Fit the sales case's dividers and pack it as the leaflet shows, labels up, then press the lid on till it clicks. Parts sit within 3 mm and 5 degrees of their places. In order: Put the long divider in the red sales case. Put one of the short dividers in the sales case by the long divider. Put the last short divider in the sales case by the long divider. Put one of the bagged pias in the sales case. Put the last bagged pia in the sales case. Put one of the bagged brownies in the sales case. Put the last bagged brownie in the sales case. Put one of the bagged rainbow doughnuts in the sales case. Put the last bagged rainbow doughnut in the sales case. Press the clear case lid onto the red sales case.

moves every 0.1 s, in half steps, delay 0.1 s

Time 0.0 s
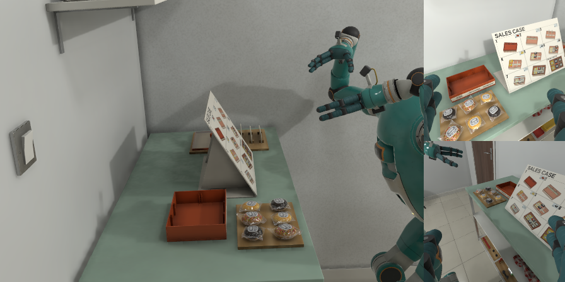C518 R603592713450539423416497554126t500425646i512574647m488574647e632634796 L574598582416535541548513586126t500575645i512426647m488426647e646635518

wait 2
R493498502498502499500
R485496503497506495500e496496499
R476494506494508489500e488494495
R467490508492512485500e487492497
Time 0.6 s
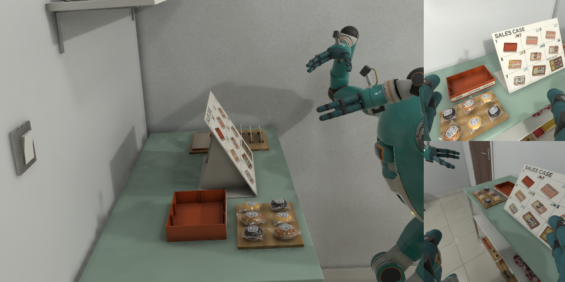C518 R600592714449539423417501556126t500425646i512574647m488574647e632634796 L574598582416535541548513586126t500575645i512426647m488426647e646635518

R455490509489516482500e485490495
R447490512487520478500e481490494
R437490515486524477500e480488493
R429490518485528474500e480484493
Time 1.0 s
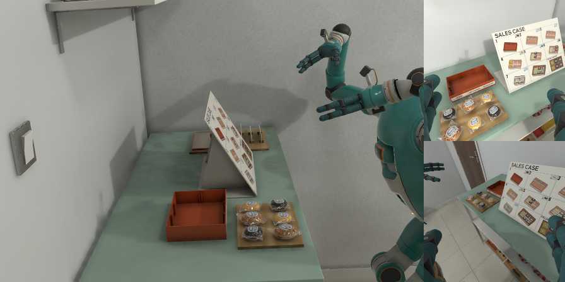C518 R590590717445540427426518565126t500425646i512574647m488574647e628632795 L574598582416535541548513586126t500575645i512426647m488426647e646635518

R422492520482534472500e478482492
R414494523481538470500e478482492
R410500528481540467500e475480489
R406504532481544467500e475480489
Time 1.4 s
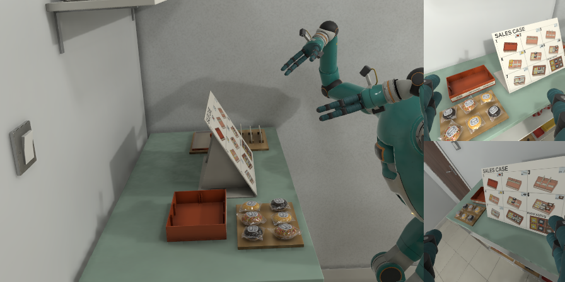C518 R572589722437544436451541577126t500425646i512574647m488574647e624628793 L574598582416535541548513586126t500575645i512426647m488426647e646635518

R405506537481548467500e479474490
R405510542482552469500e479474490
R407514549482556472500e482474490 Le500500500
R410518555483558474500e485476490 Le500502500
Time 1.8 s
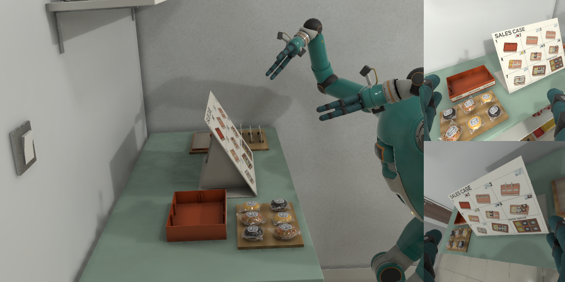C518 R552591731429553454492559580126t500425646i512574647m488574647e619623791 L574598582416535541548513586126t500575645i512426647m488426647e646635518

R417520563483560477500e486474488
R424520567484560478500
R433520572486562483500
R442516574488560487500e495474493
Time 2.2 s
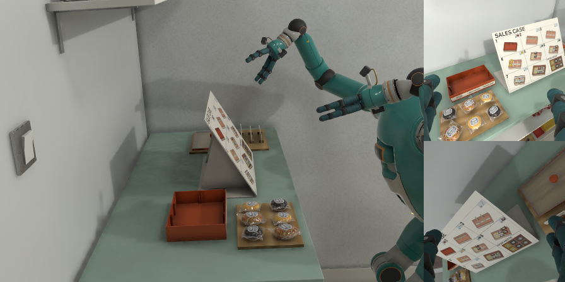C518 R534596745424562479536566566126t500425646i512574647m488574647e615618788 L574598582416535541548513586126t500575645i512426647m488426647e646636518

R450518576489558491500e495476493
R460514577491556492500e495478493
R469512573493552496500e497482495
R478508568494548498500e503480497
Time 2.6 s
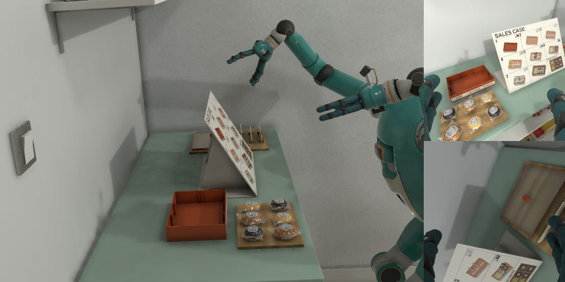C518 R524599763426567507564567538126t500425646i512574647m488574647e613613787 L574598582416535541548513586126t500575645i512426647m488426647e646635518

R483508562496542499500e498486496
R490504555497536500500e500490497
R493506544499530502500e501490498
R496502536500522503500e501488498
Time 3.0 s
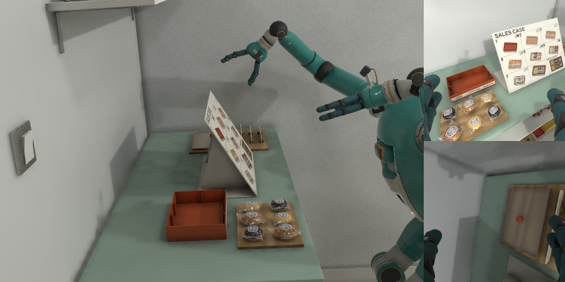C518 R522601776431568526572567516126t500425646i512574647m488574647e613609786 L574598582416535541548513586126t500575645i512426647m488426647e646635518

R498500524499516502500
R500500513500508500500
hold
hold
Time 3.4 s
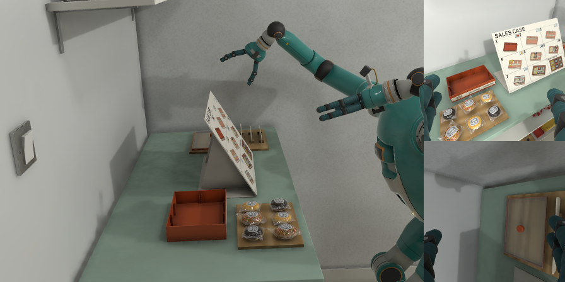C518 R521601781434568532573568509126t500425646i512574647m488574647e613608786 L574598582416535541548513586126t500575645i512426647m488426647e646635518

R500502500500500500500t500501500i500499500m500499500
R500508497500502497500t500509500i500491500m500491500
R498514496501502493500t500512500i500488500m500488500
R498526493502502486500t500511500i500489500m500489500
R498538490503504479500t500508499i500490499m500490499
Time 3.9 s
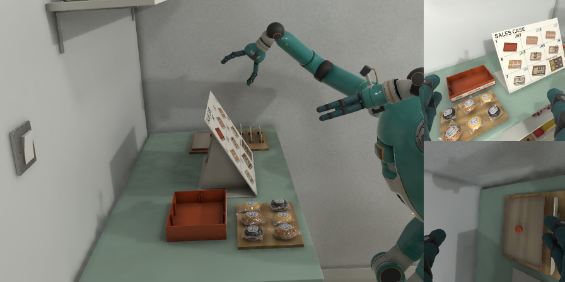C518 R521603780436569533575566508116t500433646i512566647m488566647e612608785 L574598582416535541548513586126t500575645i512426647m488426647e646635518

R496550486502506473500t500507500i500489500m500489500
R496558483501506469500t500506500i500489500m500489500
R496562483502506467500t500506500i500488500m500488500
R496564483503506466500t500507500i500489500m500489500e464496471
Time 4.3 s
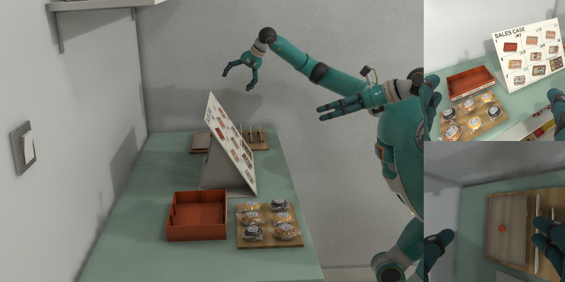C518 R521613778451580536586550506094t500442646i512553647m488553647e605610781 L574598582416535541548513586126t500575645i512426647m488426647e646635518

R496566483503508466500t500508500i500489500m500489500e471488472
R496562483503508466500t500508500i500488500m500488500e469486468
R496564483503506466500t500509500i500488500m500488500e466490466
R496562483502506467500t500509500i500488500m500488500e468490464
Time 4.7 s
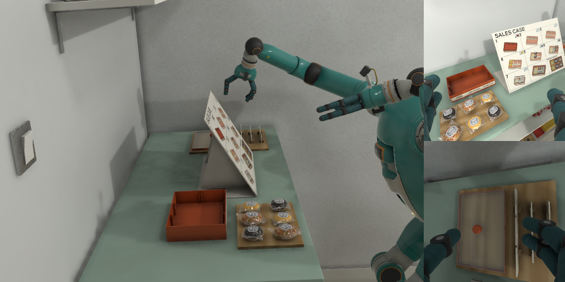C518 R521627774475588540596526502073t500450646i512540647m488540647e598608775 L574598582416536541548513586126t500575645i512426647m488426647e646635518

R497554485502506470500t500509500i500488500m500488500e470490464
R498544487502506476500t500509500i500488500m500488500e473494467
R499532492500504484500t500512500i500487500m500487500e480498477
R498522496501502490500t500512500i500489500m500489500e489500485
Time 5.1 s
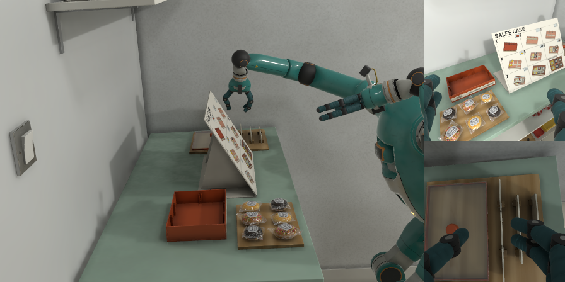C518 R521639771497591542600505497048t500461646i512526647m488526647e591607767 L574598582416535541548513586126t500575645i512426647m488426647e646635518

Rt500512500i500494500m500494500
Rt500513500i500496500m500496500
Rt500504499i500498499m500498499
Rt500509497i500492497m500492497
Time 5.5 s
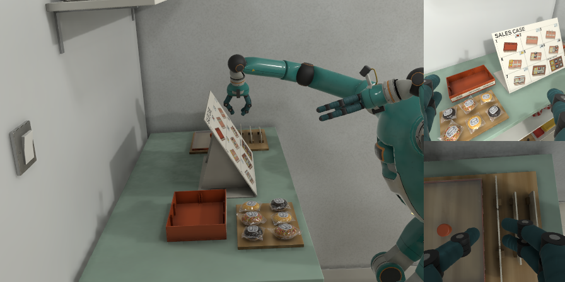C518 R521642771501591542600500496025t500475646i512517647m488517647e590607765 L574598582416535541548513586126t500575645i512426647m488426647e646635518

R500502500t500505500i500499500m500499500
R502512501t500508498i500495499m500495499
R503526503t500513496i500492497m500492497e503502508
R505544504t500501500i500501500m500501500e509502513
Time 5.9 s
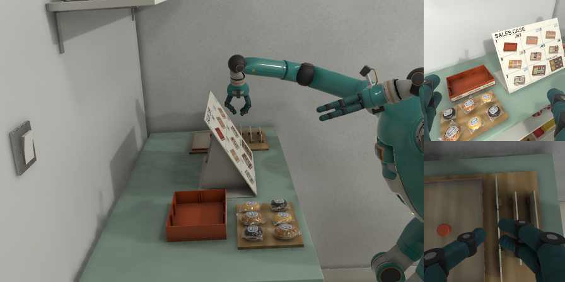C518 R521643771501591542600500496013t500483645i512513646m488513646e590607766 L574598582416535541548513586126t500575645i512426647m488426647e646635518

R506560505t500497502i500505501m500505501
R507562504498500499500
R505556504
R503548503i500502501m500502501
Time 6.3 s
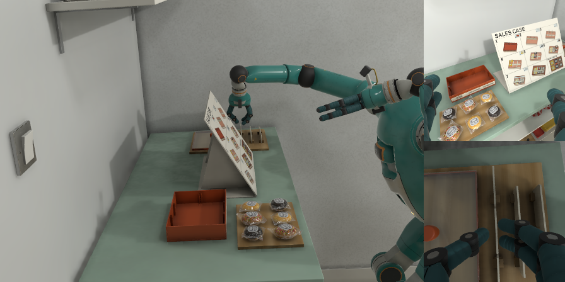C518 R522654772502591542600500496012t500484645i512514646m488514646e592610769 L574598582416535541548513586126t500575645i512426647m488426647e646635518

R502544501
R500536500
R500528500
R500516497
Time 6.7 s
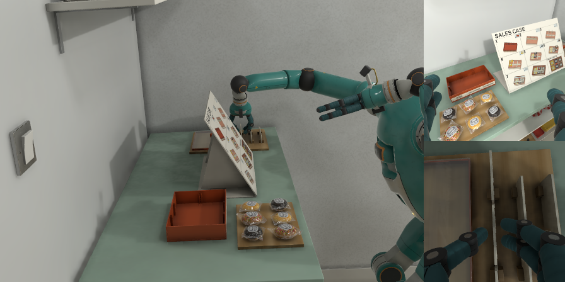C518 R522664772502591542600500496015t500483645i512516647m488516647e593613770 L574598582416535541548513586126t500575645i512426647m488426647e646635518

hold
R500502500
Rt500504500i500496500m500497500
Rt500505500i500495500m500496500
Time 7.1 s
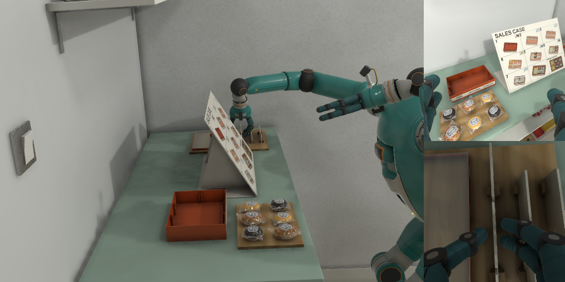C518 R522666772502591542600500496014t500483645i512516647m488514646e592614770 L574598582416535541548513586126t500575645i512426647m488426647e646635518

Ri500495500m500496500
Rt500505500i500495500m500495500
Rt500505500i500495500m500495500
Rt500505500i500494500m500495500
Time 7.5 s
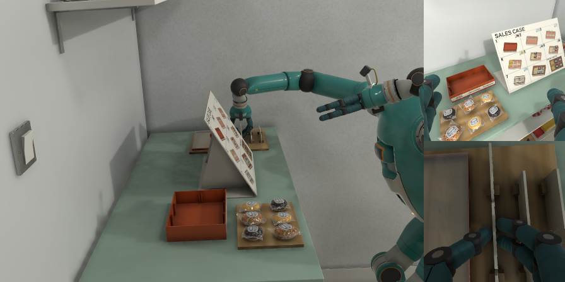C518 R522666772502591542600500496003t500489645i512510647m488509647e592614771 L574598582416535541548513586126t500575645i512426647m488426647e646635518

Rt500502500i500495500m500499500
Rt500504498i500496498m500496498
Rt500510495i500493496m500492496
Rt500514493i500490495m500489495
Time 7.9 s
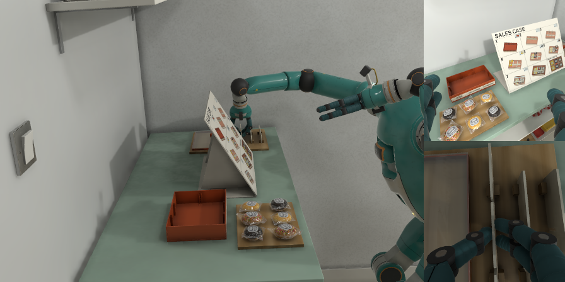C518 R522666772502591542600500496000t500491646i512507647m488508647e593614771 L574598582416535541548513586126t500575645i512426647m488426647e646635518

Ri500491495
Ri500490495
Rm500489495
R500498500
R500488500
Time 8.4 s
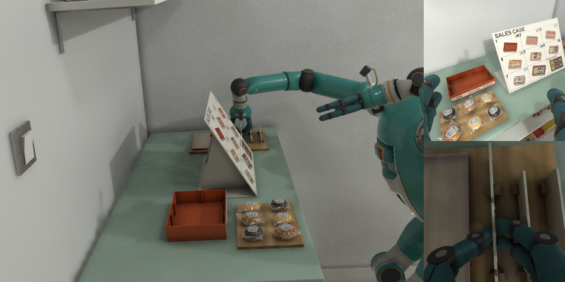C518 R522666772502591542600500496000t500492645i512507646m488507646e593614771 L574598582416535541548513586126t500575645i512426647m488426647e646635518

R500476500
R500468500
R500460500
R500448500502500501500
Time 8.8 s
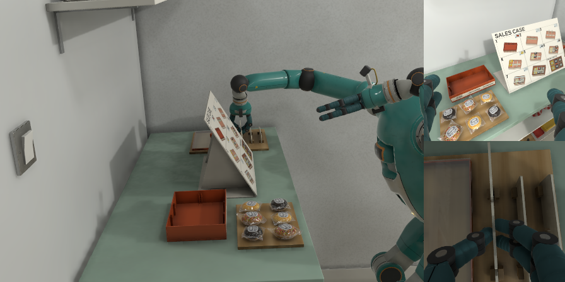C518 R522661772502591542600500496000t500492645i512507646m488507646e593613770 L574598582416535541548513586126t500575645i512426647m488426647e646635518

R501438498
R507428492501502498500
R513424479501506498500e502456483
R531444452500512500500e509444487
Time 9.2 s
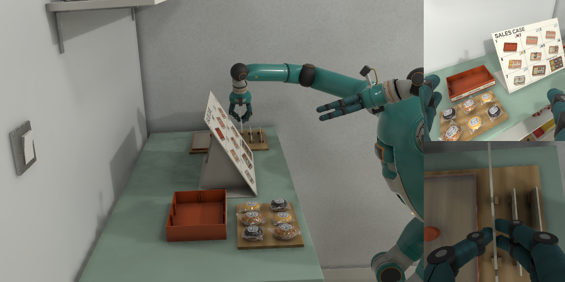C518 R523648771502591542600500496000t500492645i512507646m488507646e592608769 L574598582416535541548513586126t500575645i512426647m488426647e646635518

R551470428500518500500e512448492
R559490416501522498500e513454491
R560498412501524498500e509454484
R561502410500524497500e507456480
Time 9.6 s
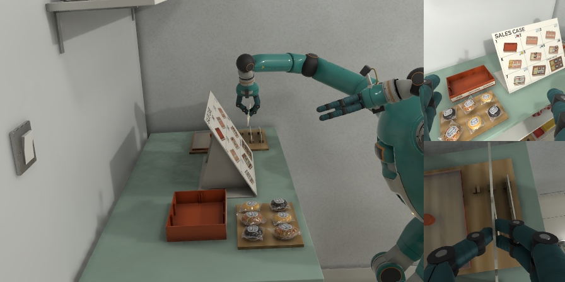C518 R532640758506590543599501484000t500492645i512507646m488507646e595597766 L574598582416535541548513586126t500575645i512426647m488426647e646635518

R563500409498524499500e507452474
R561500410498524499500e506450468
R561500410498524499500e501462469
R561500410498524499500e492478469
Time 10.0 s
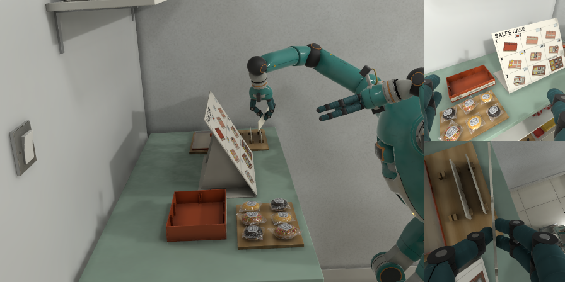C518 R545640738513590541595501467000t500492645i512507646m488507646e596586761 L574598582416535541548513586126t500575645i512426647m488426647e646635518

R561502410498522499500e489484470
R561500410498522499500e489484467
R561500410498524499500e490482462
R561500410498524499500
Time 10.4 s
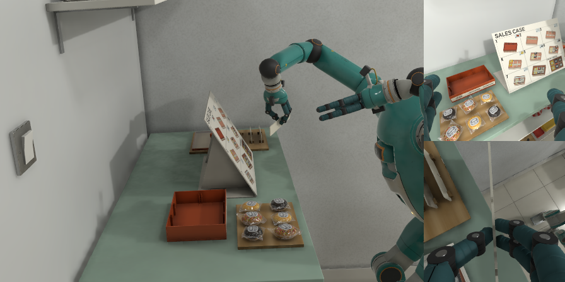C518 R558640719520590538588501452000t500492645i512507646m488507646e595582754 L574598582416535541548513586126t500575645i512426647m488426647e646635518

R559500413498522499500
R551500423498520499500
R545500436498518499500
R532500454500514500500
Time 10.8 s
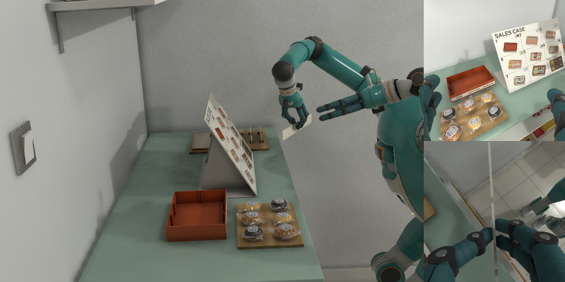C518 R571640700526590534579501438000t500492645i512507646m488507646e592578745 L574598582416535541548513586126t500575645i512426647m488426647e646635518

R520500470500508500500
R510500485
hold
R500500500498500499500
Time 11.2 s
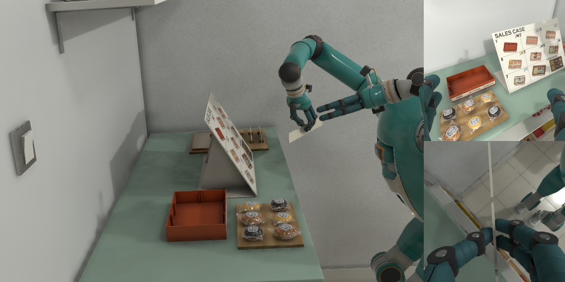C518 R576640693528591532574501433000t500492645i512507646m488507646e592577741 L574598582416535541548513586126t500575645i512426647m488426647e646635518

hold
hold
B501502501
B503505502
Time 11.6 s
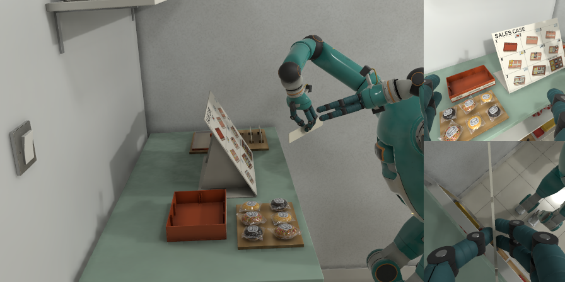C518 R576640693528591532574500433000t500492645i512507646m488507646e591577741 L574598582416535541548513586126t500575645i512426647m488426647e646635518

B505508503
B507512504
B509516506
B510519507
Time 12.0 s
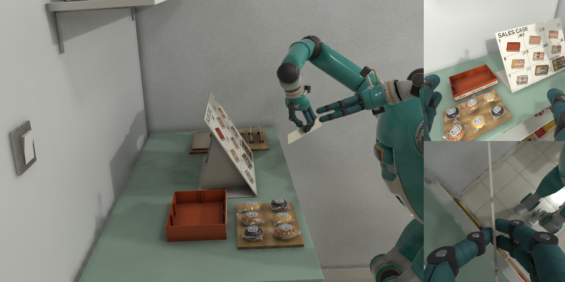C518 R574640689528591532575500434000t500492645i512507646m488507646e589577737 L573598578416535541548513587126t500575645i512426647m488426647e645635514

B512521508
B514524509
B516527510
B517530511
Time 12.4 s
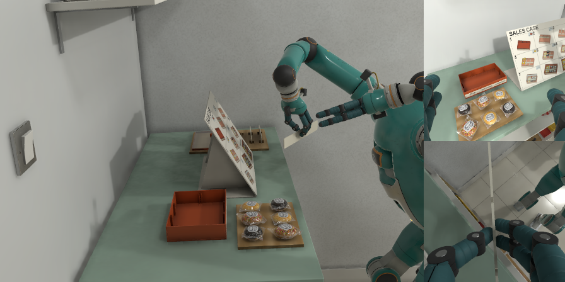C518 R568640677527591532576500436000t500492645i512507646m488507646e582577726 L570598567415535539546513588126t500575645i512426647m488426647e644635504

B518532512
B519534512
B520536513
B520537514
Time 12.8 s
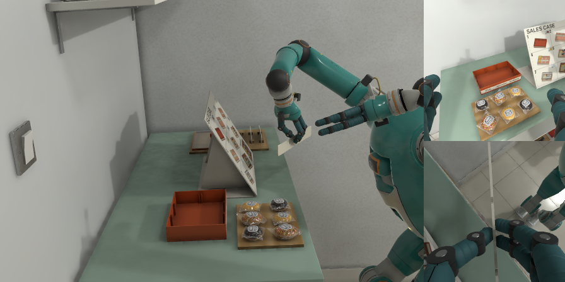C518 R560640660526591533579500438000t500492645i512507646m488507646e572577709 L565598549414535536542513590126t500575645i512426647m488426647e641635489

B521538514
R500498500 B522539514
B522540515
B522540515
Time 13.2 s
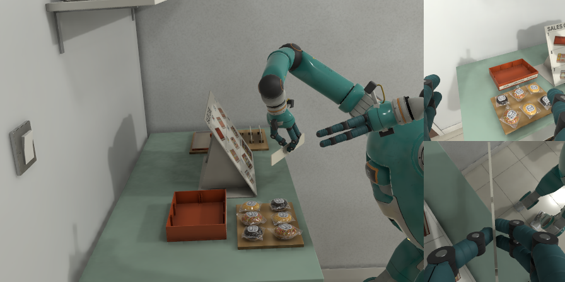C518 R551640638525591534581500442000t500492645i512507646m488507646e561577688 L561598528412535532539513591126t500575645i512426647m488426647e640635472

B522539514
B522538514
B521538514
B520537514
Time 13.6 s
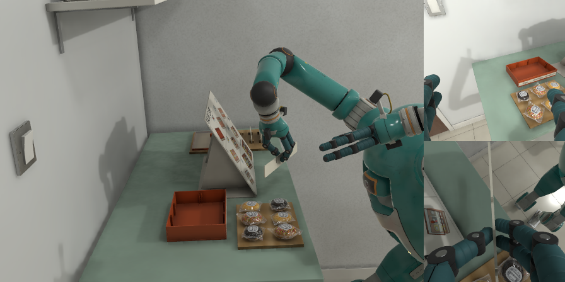C518 R542640615523591536584500445000t500492645i512507646m488507646e550577666 L558598506411535528535513593126t500575645i512426647m488426647e639635453

B520536513
B519533512
B518531511
Rt500513493i500491496 B516529511
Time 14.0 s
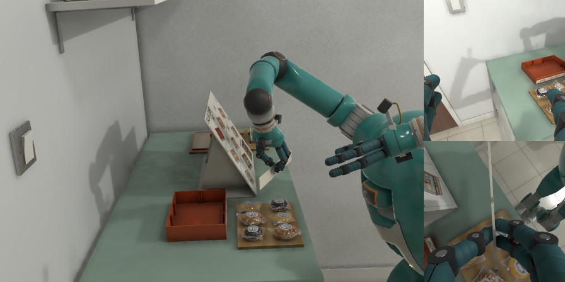C518 R536640594522591537586500449000t500492645i512507646m488507646e542577645 L555598485410535525531513594126t500575645i512426647m488426647e638635436

B515527510
B513524509
B512521508
B510518507
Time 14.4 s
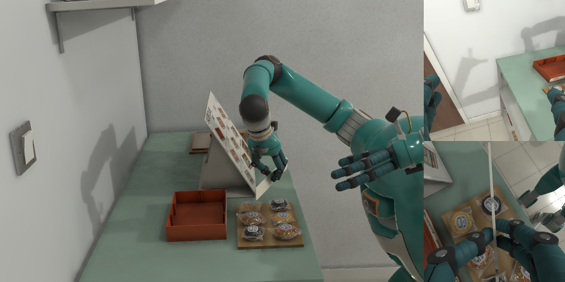C518 R531640578521591537587500451000t500492645i512507646m488507646e536577629 L554598470409535522528513595126t500575645i512426647m488426647e639635423

B509515505
B507511504
B504508503
B502504502
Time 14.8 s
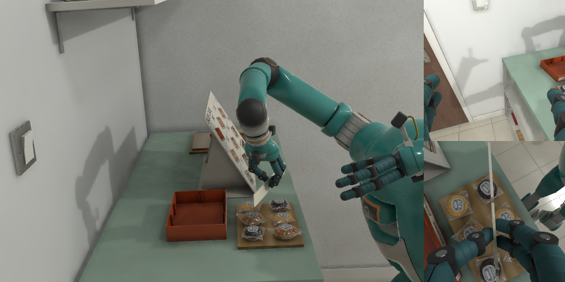C518 R529640569520590538588500453000t500492645i512507646m488507646e533577620 L554598461409535520526513596126t500575645i512426647m488426647e639635416

hold
hold
hold
hold
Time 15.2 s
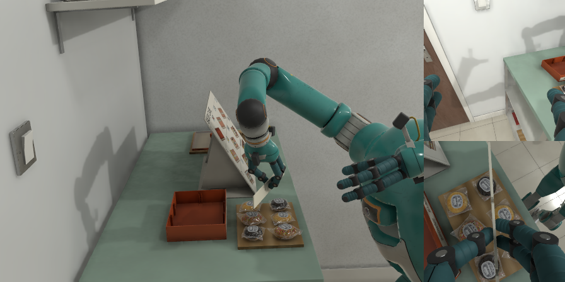C518 R529640568520591537588500453000t500492645i512507646m488507646e532577619 L554598460409535520526513596126t500575645i512426647m488426647e639635415

hold
R489500504500498500500
R477500509500494500500
R460500516500490500500
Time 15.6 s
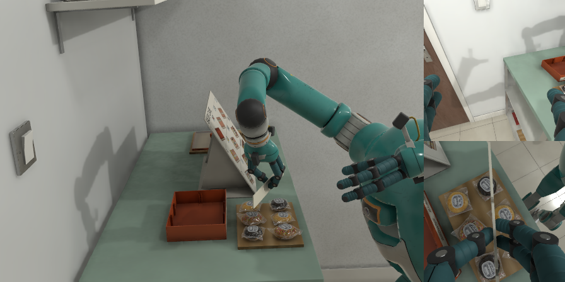C518 R528640568520591538589500454000t500492645i512507646m488507646e532577619 L554598460409535520526513596126t500575645i512426647m488426647e639635415

R445500521500484500500
R425500528500480500500
R412500532497476500500
R407500534499474502500
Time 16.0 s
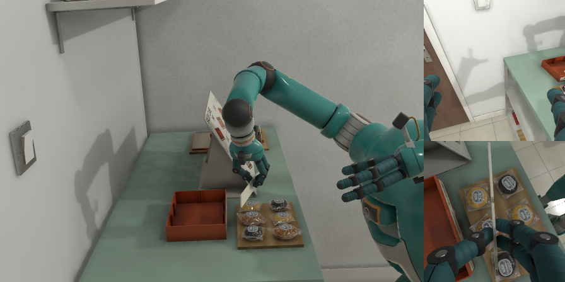C518 R516640573516591539593500464000t500492645i512507646m488507646e530580621 L554598460409535520526513596126t500575645i512426647m488426647e639635415

R409498535499474502500
R406498535499474502500e493512502
R409500535499474502500e494510498
R420500529500478503500
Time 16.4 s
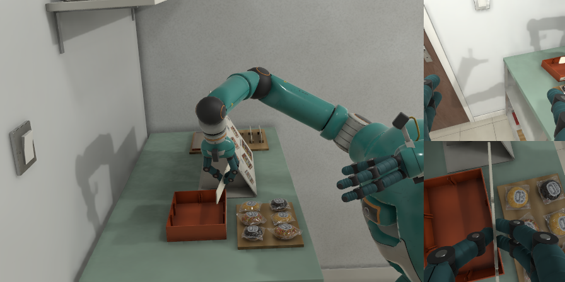C518 R496640581509591540598499482000t500492645i512507646m488507646e528584622 L554598460409535520526513596126t500575645i512426647m488426647e639635415

R434500525500482503500
R453500518499486502500
R470500511500490500500
R486500504
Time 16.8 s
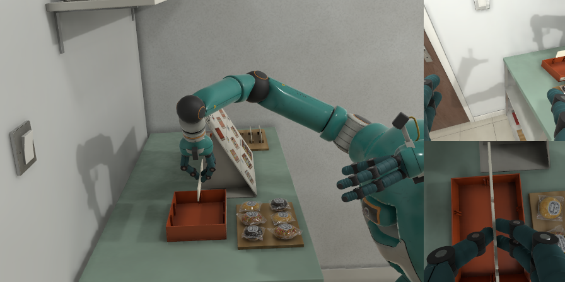C518 R481640587503591541600499495000t500492645i512507646m488507646e527586621 L554598460409535520526513596126t500575645i512426647m488426647e639635415

R497500500
hold
hold
R500510500
